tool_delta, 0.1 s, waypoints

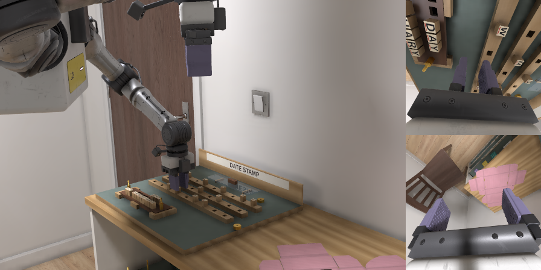R -12 112 875, 0 100 0, -5 0 100, 94. L -99 586 1564, 0 100 0, 80 0 60, 24. Base. Camera 1513, -1 26 97, 100 4 0

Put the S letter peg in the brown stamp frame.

R500500500 L486517504500500500500 B500500500
